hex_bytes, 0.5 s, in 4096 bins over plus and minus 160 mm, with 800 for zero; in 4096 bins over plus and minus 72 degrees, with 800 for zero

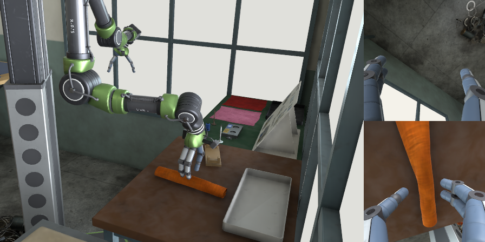R 59 539 965, -6 99 -10, -52 -11 -85, 57, tips 0 -38 146, 12 36 147, -12 36 147. L -345 429 1961, 0 100 0, -97 0 -24, 126, tips 0 75 145, 12 -74 147, -12 -74 147. Base. Camera 593, 2 35 94, 100 -5 0

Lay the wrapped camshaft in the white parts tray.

7F98048488227FF7F690480083C8008007D18008007D1800800800800800800800000800800800800800800800800800800800800
